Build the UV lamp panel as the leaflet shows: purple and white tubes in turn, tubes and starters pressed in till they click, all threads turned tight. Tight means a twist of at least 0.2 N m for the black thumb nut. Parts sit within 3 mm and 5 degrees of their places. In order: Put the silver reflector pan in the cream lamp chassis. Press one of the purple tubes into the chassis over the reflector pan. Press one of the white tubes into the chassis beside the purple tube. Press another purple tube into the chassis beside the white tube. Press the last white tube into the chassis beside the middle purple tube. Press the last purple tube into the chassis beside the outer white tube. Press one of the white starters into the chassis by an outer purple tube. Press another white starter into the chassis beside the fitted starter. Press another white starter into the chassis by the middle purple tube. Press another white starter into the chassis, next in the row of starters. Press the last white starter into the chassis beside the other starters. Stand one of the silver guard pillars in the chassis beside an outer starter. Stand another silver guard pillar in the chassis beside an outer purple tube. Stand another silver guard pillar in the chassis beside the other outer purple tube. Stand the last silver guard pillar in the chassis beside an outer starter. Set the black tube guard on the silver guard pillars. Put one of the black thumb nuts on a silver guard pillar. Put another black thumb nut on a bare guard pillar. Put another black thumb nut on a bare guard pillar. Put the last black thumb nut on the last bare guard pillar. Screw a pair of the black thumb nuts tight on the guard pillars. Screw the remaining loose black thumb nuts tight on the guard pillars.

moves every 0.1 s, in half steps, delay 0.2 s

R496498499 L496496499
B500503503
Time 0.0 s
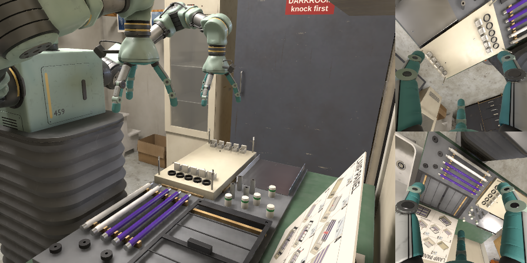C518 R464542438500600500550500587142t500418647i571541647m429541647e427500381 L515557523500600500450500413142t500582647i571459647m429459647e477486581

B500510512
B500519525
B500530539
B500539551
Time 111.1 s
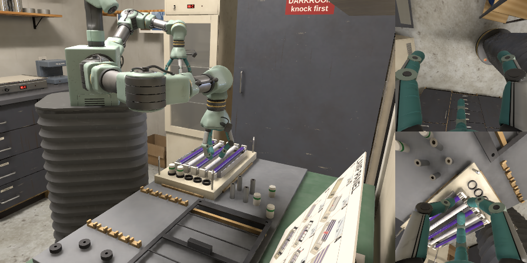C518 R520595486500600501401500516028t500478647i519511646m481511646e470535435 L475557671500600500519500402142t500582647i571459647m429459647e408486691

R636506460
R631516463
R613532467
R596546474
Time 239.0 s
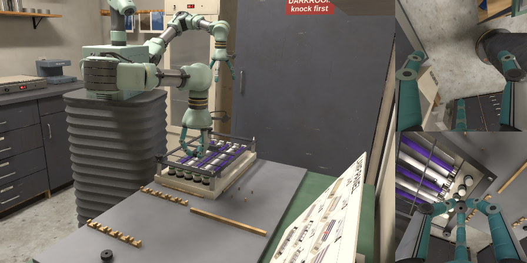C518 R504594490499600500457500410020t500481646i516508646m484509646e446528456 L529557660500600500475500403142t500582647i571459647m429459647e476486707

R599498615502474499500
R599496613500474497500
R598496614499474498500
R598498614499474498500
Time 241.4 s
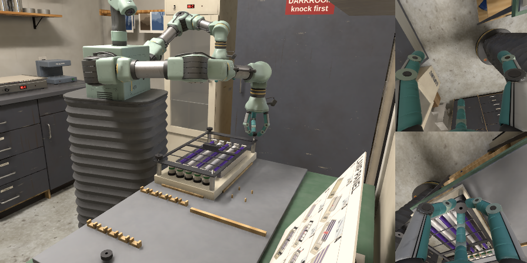C518 R559597551500600500500500400020t500481646i516509646m484509646e496531519 L529557661500600500475500403142t500582647i571459647m429459647e476486707

R496510498
R496498498
R496496498
Rm513493494
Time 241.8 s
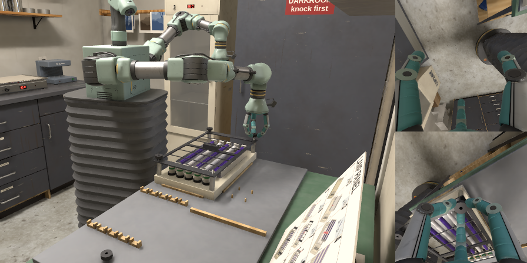C518 R559598551500600500500500400020t500481646i516508646m485508645e496532519 L529557661500600500475500403142t500582647i571459647m429459647e476486707

hold
hold
hold
hold
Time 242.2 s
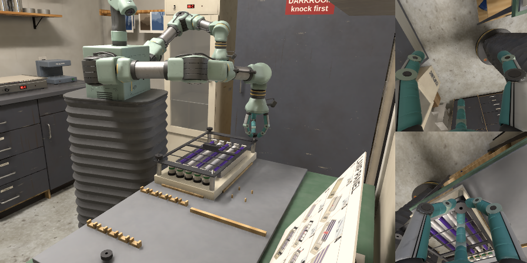C518 R559598551500600500500500400020t500482646i516509646m484509646e496531519 L529557661500600500475500403142t500582647i571459647m429459647e476486707

R496498498500500497500
R493500498
hold
R494502499
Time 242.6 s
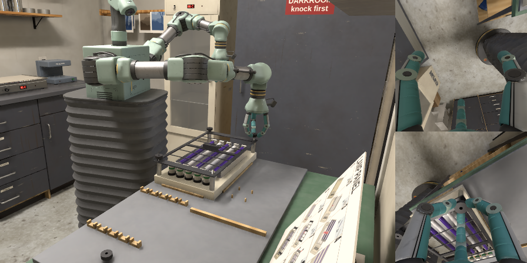C518 R559598551500600500500500400020t500482646i516509646m484509646e496531518 L529557661500600500475500403142t500582647i571459647m429459647e476486707

R498500501
R497500503
R494498502
R493500501
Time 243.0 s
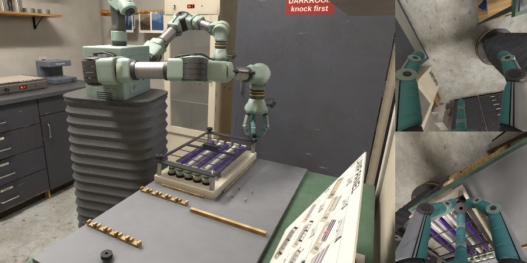C518 R559599551501600500500500400020t500482646i516509646m484509646e496532518 L529557660500600500475500403142t500582647i571459647m429459647e476486707

R493502501
R493502498
R495502497
R495500494
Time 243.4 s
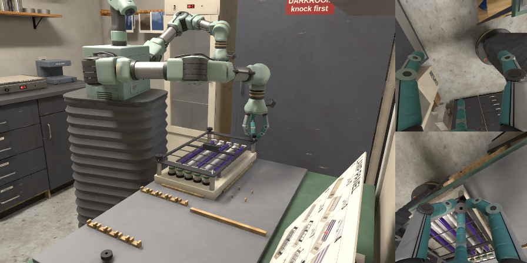C518 R558599551501600500500500400020t500482646i516509646m484509646e495532517 L529557661500600500475500403142t500582647i571459647m429459647e476486707

R496500495
R499500496
R500500497
R502502499
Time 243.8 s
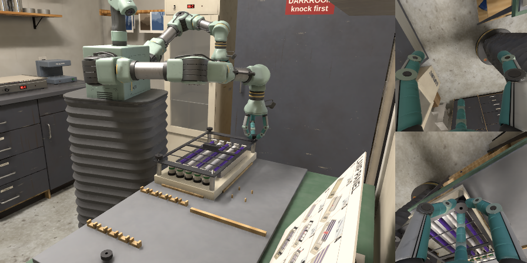C518 R558600551501600500500500400020t500482646i516509646m484509646e495532517 L529557661500600500475500403142t500582647i571459647m429459647e476486707

R500502500
R498502501
R498500501
R497502500m515493493
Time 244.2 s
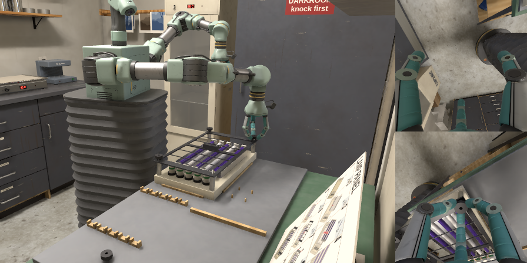C518 R558601551501600500500500400020t500482646i515509646m484509646e496533518 L529557661500600500475500403142t500582647i571459647m429459647e476486707

hold
R496500498
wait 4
R497502500
hold
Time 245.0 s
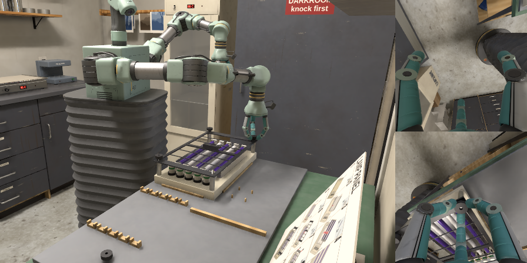C518 R558601551501600500500500400020t500482645i515509646m484509646e496533518 L529557661500600500475500403142t500582647i571459647m429459647e476486707

hold
Rt500507497i490493495m510495496 Lt500494500i495503500m505503500
Rt500502499i497498499m503499499 Lt500488500i489506500m511506500
R496500498t500499500i501500500m499500500 Lt500488500i490506500m510506500
R496496498t500498500i502501500m498501500 Lt500491500i491505500m509505500
R496486498t500496500i503502500m497502500 Lt500494500i491506500m509506500
R493472495t500495500i505503500m495503500 Lt500495500i490506500m510506500
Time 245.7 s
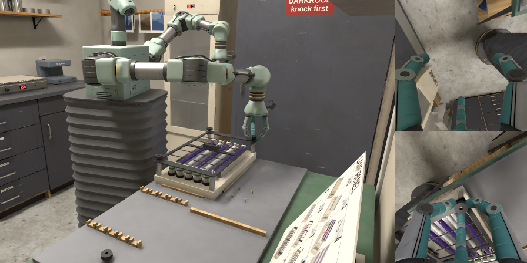C518 R558601551501600500500500400023t500481646i517510647m483510647e496533518 L529557661500600500475500403124t500570647i561465647m439465647e476486707

R485454481t500495501i505503500 Lt500495500i490506500m510505500
R471444464i504502500 Lt500494500i490505500m510505500
R452448438502506499500 Lt500493500i490505500m510506500
R436462415502512499500 Lt500492500i490506500m510506500
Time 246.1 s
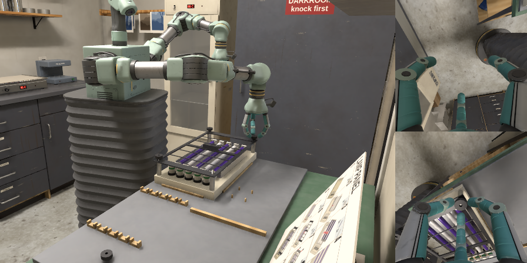C518 R557596550501600500500500400034t500475646i521513647m478512647e494528514 L529557661500600500475500403103t500563647i550471647m450471647e476486707

R421478394500520500500 Lt500491500i490506500m510506500
R411490381501524502500 Lt500491500i490506500m510506500
R409496376501526502500 Lt500491500i489506500m511506500
R408498374501524502500 Lt500491500i489506500m511506500
